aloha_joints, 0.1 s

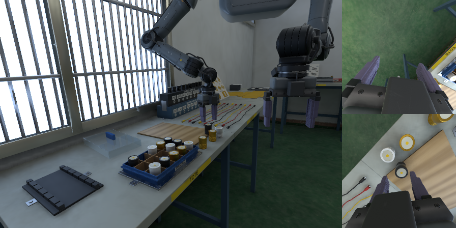R joints -2 53 -68 117 -34 -60 67, 124 -209 84, 0 0 -100, 64 -77 0, 54. L joints 12 -6 -25 81 -5 -95 30, 463 33 170, 0 0 -100, 0 -100 0, 94. Torso joints 677. Base. Camera 1025 -135 332, -93 -27 -24, -27 96 -6
[0.215, -0.110, -0.434, 1.419, -0.084, -1.661, 0.530, 1.00, -0.027, 0.933, -1.184, 2.035, -0.591, -1.054, 1.168, 0.58, 0.677, 0.000, 0.000, 0.000]

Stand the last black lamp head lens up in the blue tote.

[0.215, -0.110, -0.435, 1.419, -0.084, -1.661, 0.531, 1.00, -0.028, 0.935, -1.186, 2.036, -0.584, -1.053, 1.165, 0.58, 0.677, 0.000, 0.000, 0.000]
